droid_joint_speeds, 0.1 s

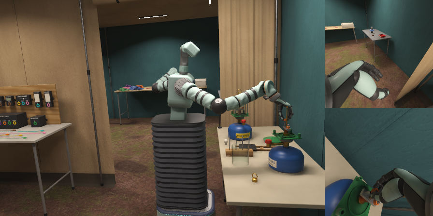R joints 54 51 -22 78 65 -97 48, 631 -392 278, -2 -23 -97, 100 -9 0, 8, tips 13 29 105, 18 49 105, 3 50 106. L joints -67 23 93 115 124 -86 74, -2 621 388, 65 -19 -74, -8 -98 19, 30, tips 13 -18 104, 18 -61 105, 3 -60 105. Torso joints 262. Base. Camera 244 -1858 638, -20 96 -18, 98 19 -7

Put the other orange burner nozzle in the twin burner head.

[0.00, 0.00, 0.00, 0.00, 0.00, 0.00, 0.00, 1.00, 0.000, 0.000, 0.000, 0.000, 0.000, 0.000, 0.000, 0.000, 0.000, 0.00, 0.00, 0.00, 0.00, 0.00, 0.00, 0.00, 0.62, 0.000, 0.000, 0.000, 0.000, 0.000, 0.000, 0.000, 0.000, 0.000, 0.000, 0.000, 0.000, 0.00]
